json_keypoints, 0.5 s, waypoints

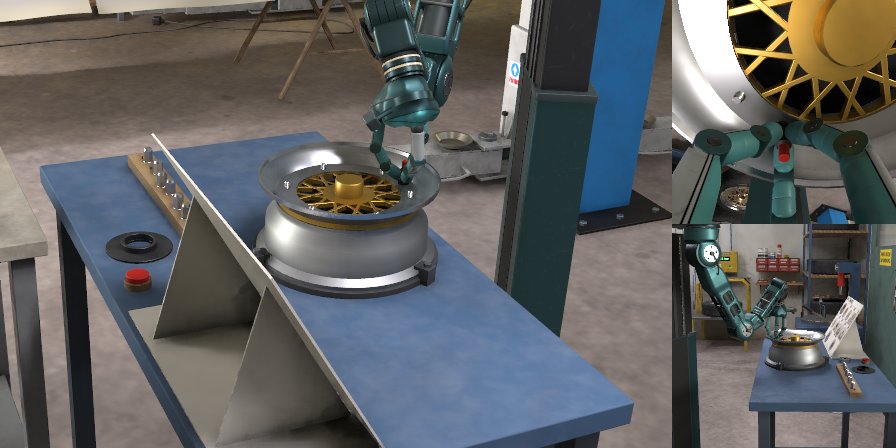R 173 390 127, -4 -9 -100, 41 -91 6, 6, tips 0 -10 151, 9 5 151, -11 6 152. Base. Camera 264 2001 813, 1 -90 -44, -100 -3 4
{"arm": {"points": [177.5, 400.2, 246.7, 167.6, 401.6, 126.5, 178.1, 378.3, 128.0], "thumb": [0.0, -10.5, 151.1], "index": [8.9, 5.1, 150.9], "middle": [-10.8, 6.2, 151.9]}, "base": [0.0, 0.0, 0.000]}

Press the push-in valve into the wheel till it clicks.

{"arm": {"points": [177.4, 400.2, 232.7, 161.1, 414.4, 111.4, 184.0, 363.6, 115.2], "thumb": [0.0, 19.6, 130.0], "index": [-25.1, -14.9, 117.8], "middle": [26.1, -15.7, 116.8]}}
